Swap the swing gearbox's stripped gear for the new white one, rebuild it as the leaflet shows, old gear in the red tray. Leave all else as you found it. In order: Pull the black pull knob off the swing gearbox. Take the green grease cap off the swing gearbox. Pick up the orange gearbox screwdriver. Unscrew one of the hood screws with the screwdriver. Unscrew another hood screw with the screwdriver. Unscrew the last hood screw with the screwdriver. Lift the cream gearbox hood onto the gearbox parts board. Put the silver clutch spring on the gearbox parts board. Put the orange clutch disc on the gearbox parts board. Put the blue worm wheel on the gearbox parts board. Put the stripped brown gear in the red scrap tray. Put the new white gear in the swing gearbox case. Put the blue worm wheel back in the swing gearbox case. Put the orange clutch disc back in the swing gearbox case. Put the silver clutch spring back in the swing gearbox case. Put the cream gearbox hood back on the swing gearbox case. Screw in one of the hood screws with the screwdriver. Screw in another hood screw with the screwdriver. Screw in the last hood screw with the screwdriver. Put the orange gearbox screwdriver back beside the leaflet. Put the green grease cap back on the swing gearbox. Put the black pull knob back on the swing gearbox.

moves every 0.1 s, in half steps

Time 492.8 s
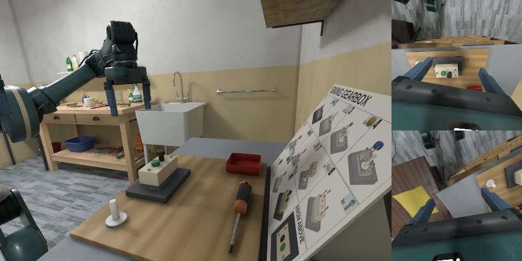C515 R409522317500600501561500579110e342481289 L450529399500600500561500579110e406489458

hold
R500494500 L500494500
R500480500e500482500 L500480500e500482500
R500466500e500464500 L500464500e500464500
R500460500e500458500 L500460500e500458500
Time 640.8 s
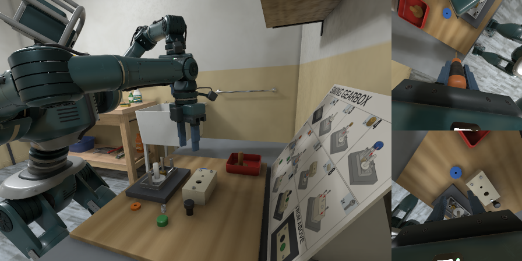C515 R493556386499600500559501419050e440502332 L485521425499600498400499508029e448461492

R548522528500530498500
R535532519500522498500
R517538507500510500500
R504532500
R500516500500500498500
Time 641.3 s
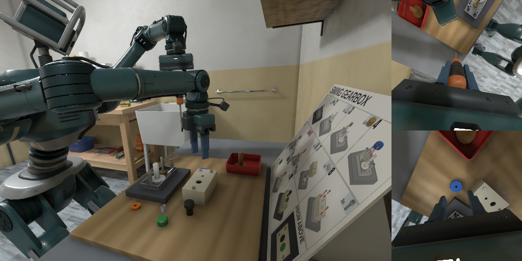C515 R499564389499600500548501412050e444507340 L485521425499600498400499508029e448461492

R500504500
hold
hold
hold
R498512500
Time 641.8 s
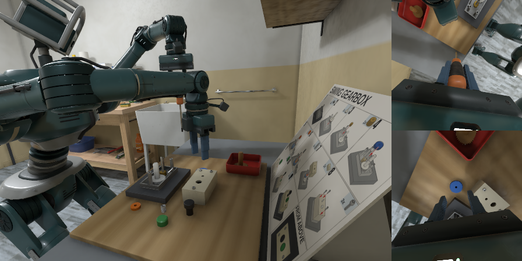C515 R499564389500600500548500412050e444507339 L485521425499600498400499508029e448461492

R498528500
R500548500
R500558500
R500550502
R500534500
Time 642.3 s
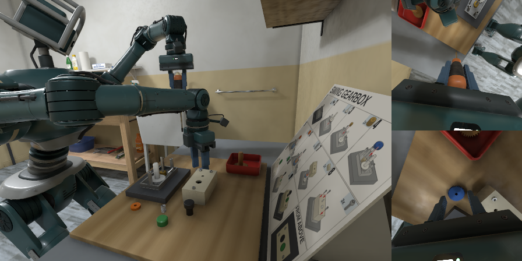C515 R499577389500600500548500412050e445513339 L485521425499600498400499508029e448461492

R500518500
hold
hold
R500500500500500500460
R500500500500500500460
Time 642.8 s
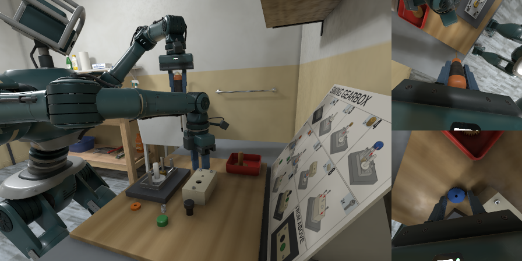C515 R499578389500600500548500412046e445514339 L485521425499600498400499508029e448461492

R500500500500500500460
R500500500500500500460
hold
hold
R500496500
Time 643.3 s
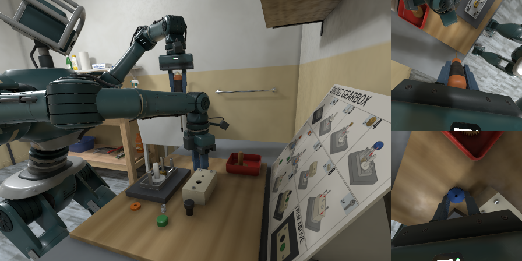C515 R499578389500600500548500412036e445514339 L485521425499600498400499508029e448461492

R500480500
R500458500
R498430500e496456500
R490412497
R467418487
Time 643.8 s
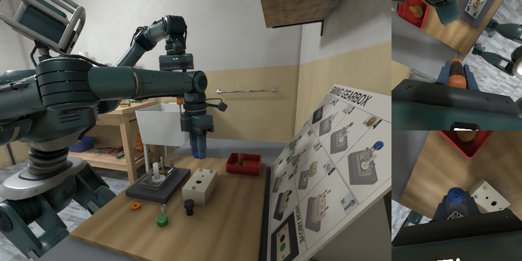C515 R497562389500600500548500412036e444506339 L485521425499600498400499508029e448461492

R440436477
R418464469500500502500
R411488466
R414500469
R428502472
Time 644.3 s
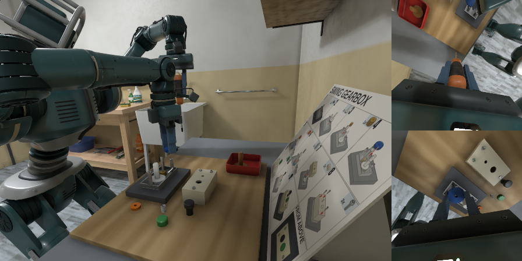C515 R476555381500600500548500412036e434500322 L485521425499600498400499508029e448461492

R451508482
R473514492
R488512497
R496504498
hold
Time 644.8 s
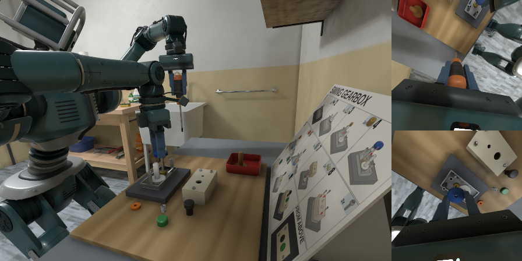C515 R470557379499600500548500412036e430500317 L485521425499600498400499508029e448461492

hold
hold
R500506500
R500512500
R500516500
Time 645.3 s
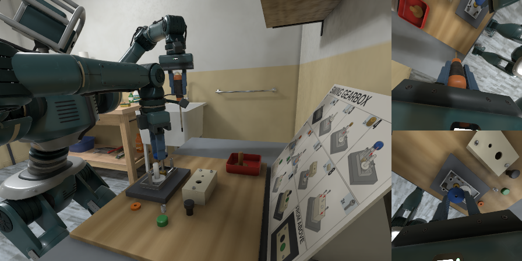C515 R470558379500600500548500412036e430501316 L485521425499600498400499508029e448461492

R500514500
hold
hold
R500500500500500502500
hold
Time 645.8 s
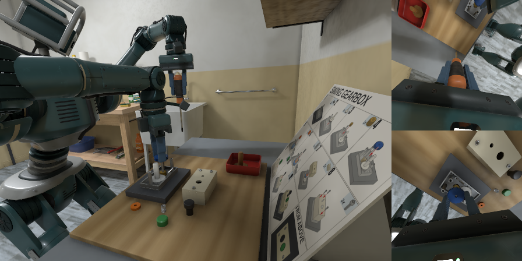C515 R470560379499600500548500412036e431502316 L485521425499600498400499508029e448461492

hold
R498512500
R498524500
R498536500
R500542500
